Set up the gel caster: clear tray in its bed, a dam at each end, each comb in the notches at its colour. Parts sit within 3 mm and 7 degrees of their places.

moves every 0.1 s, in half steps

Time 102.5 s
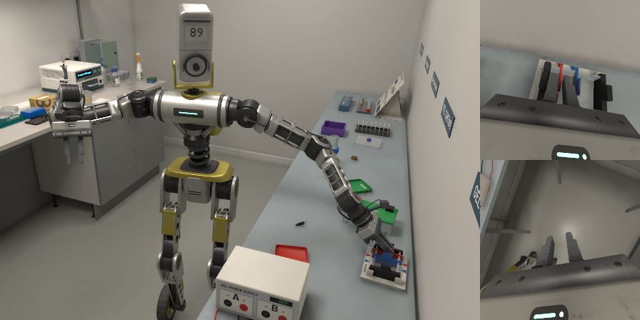C524 R376633526512590458404500472024e337624599 L632696509568567470459501409014e581641594

hold
hold
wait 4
L500500502
hold
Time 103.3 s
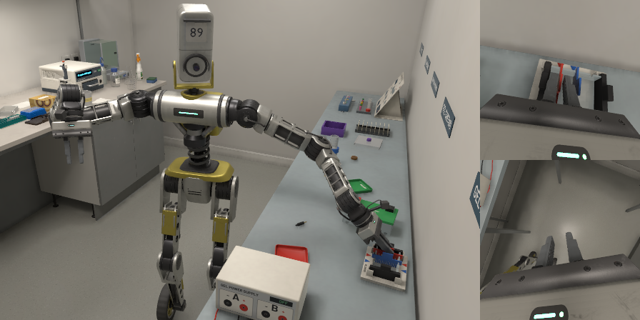C524 R377633526512590458404500472024e337624599 L632696509568567470459501409013e581641594

L500500502
hold
hold
L500476500
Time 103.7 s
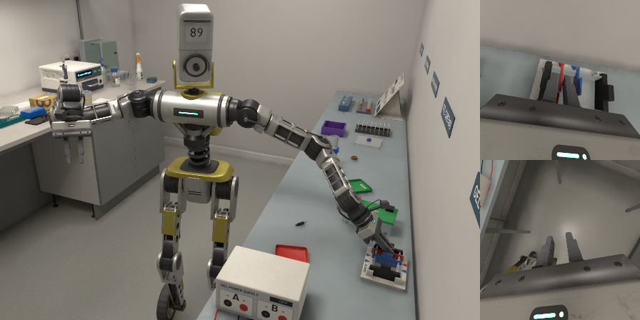C524 R377633526512590458404500472024e337624599 L632696509568567470459501409013e581641594

L500450500500500500514
L494430504
L484422508500500502536
L472422511
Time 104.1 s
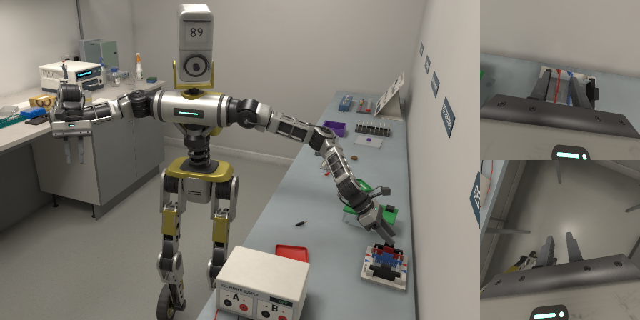C524 R377633526512590458404500472024e337624599 L631682510568567470459500409055e585631597

L466428513500500500530
L466434515
L468436515500500500516
L474448513
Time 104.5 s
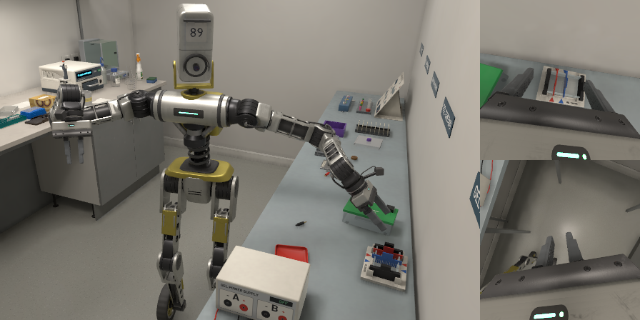C524 R377633526512590458404500472024e337624599 L623667513567567469458500409100e585633602

L482464510
L490482504
hold
hold
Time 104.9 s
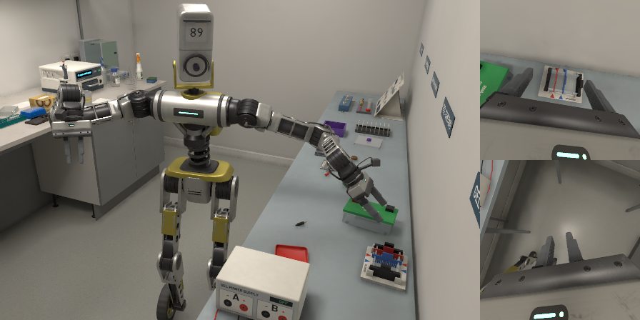C524 R377633526512590458404500472024e337624599 L620662514567567470459500409100e585633603

hold
hold
hold
hold
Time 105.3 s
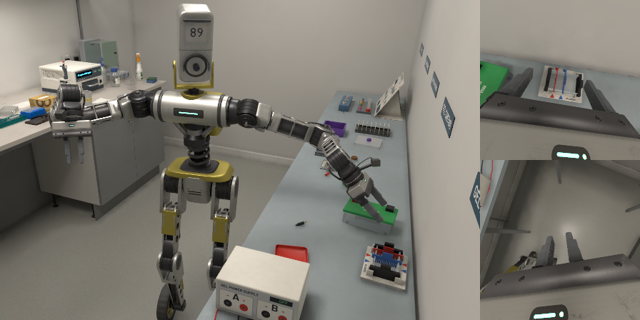C524 R377633526512590458404500472024e337624599 L620662514567567470459500409100e585633603

hold
hold
hold
hold
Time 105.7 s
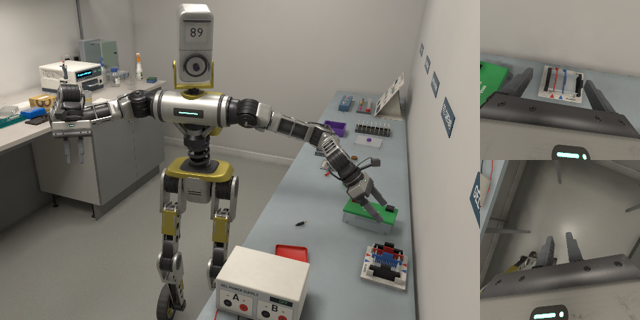C524 R377633526512590458404500472024e337624599 L620662514567567470459500409100e585633603

done
